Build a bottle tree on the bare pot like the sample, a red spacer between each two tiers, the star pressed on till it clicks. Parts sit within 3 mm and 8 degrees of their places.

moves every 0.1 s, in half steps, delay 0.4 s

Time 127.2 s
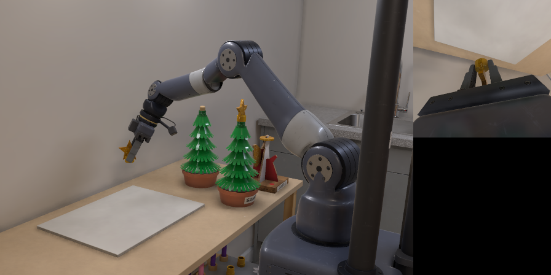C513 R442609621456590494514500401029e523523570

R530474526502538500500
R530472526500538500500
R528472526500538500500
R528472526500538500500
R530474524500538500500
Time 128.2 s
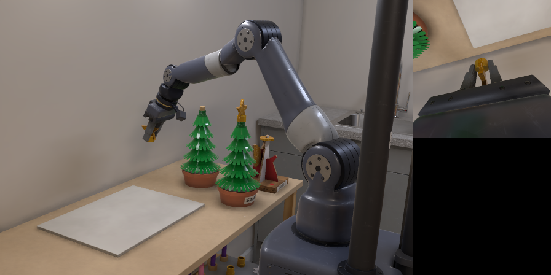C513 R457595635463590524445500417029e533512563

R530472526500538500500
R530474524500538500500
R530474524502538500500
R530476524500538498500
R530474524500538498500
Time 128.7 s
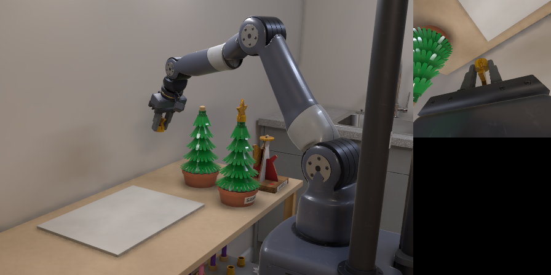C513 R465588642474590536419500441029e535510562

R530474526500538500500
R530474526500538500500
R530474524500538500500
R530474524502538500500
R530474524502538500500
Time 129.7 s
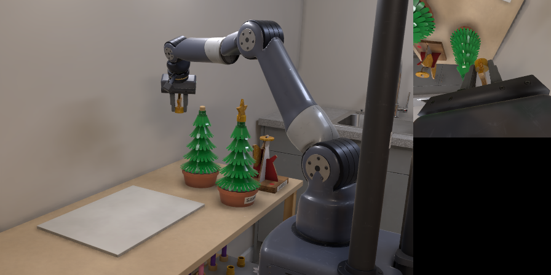C513 R481575656505590544401500511029e533514567

R536482533500528500500
R550484548500516500500
R558488559
R547500547
R529514528
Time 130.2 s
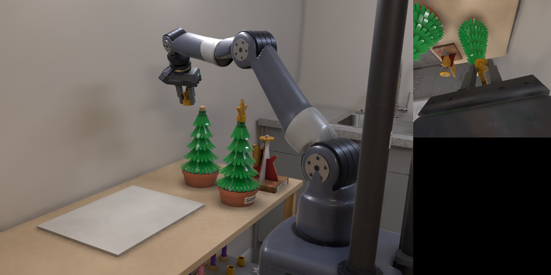C513 R488570662519590540410500543029e530522574

R513516513
R504510501
R502504498
R502500498
hold
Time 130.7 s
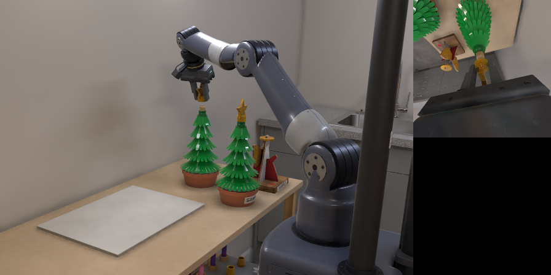C513 R499570674521590539412500547029e533526581

hold
R502504498
R502508498
R502512498
R503516497
R503518497
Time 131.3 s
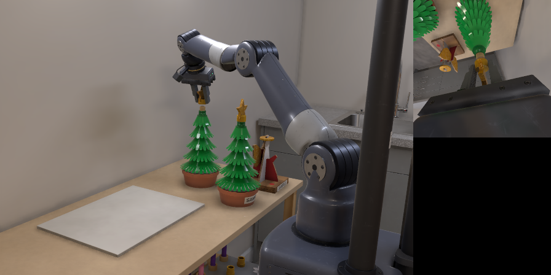C513 R500571674521590539412500547029e533526580

R502518498
R502526498
R502532498
R502530500
R501528496
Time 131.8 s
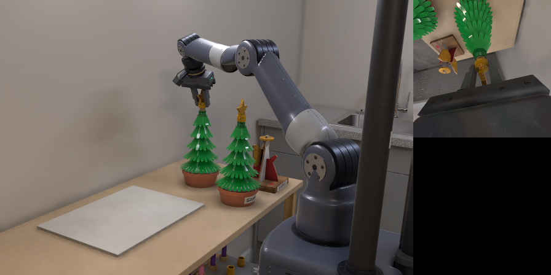C513 R500574674521589540412499547029e533525580

R501530496
hold
hold
R502520498
R502510498
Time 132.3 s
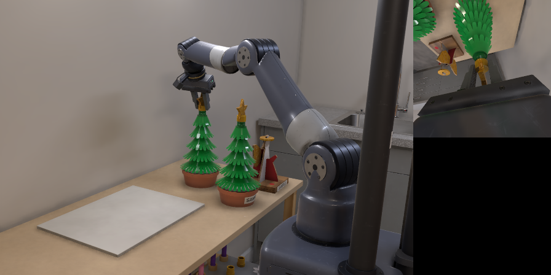C513 R500577674521589541412499547029e533524580

R502500498
R502494498
R503492497
hold
hold
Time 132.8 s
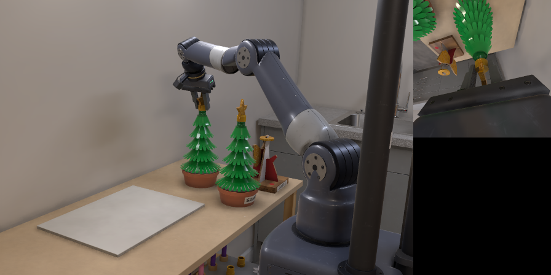C513 R500577674521590539412500547029e533525580

R502492498502500500527
hold
R502494498
hold
hold
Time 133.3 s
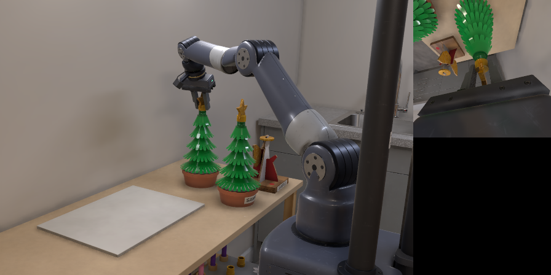C513 R500577674520590539412500547032e534525580

hold
R501498496
R495488485
R487478470
R479466453
R477460442
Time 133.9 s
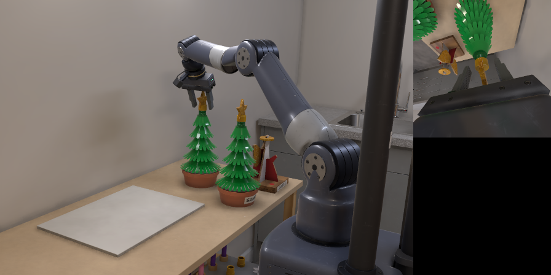C513 R500576674521590539412500547056e533525580

R482458428
R492462420
R509468412
R523476413
R527482420
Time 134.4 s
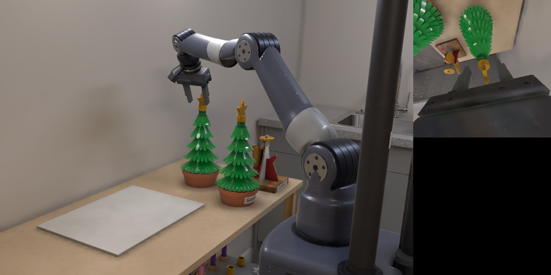C513 R495569663521590539412500547056e533517571

R524488433
R520490451
R515494466
R508496482
hold
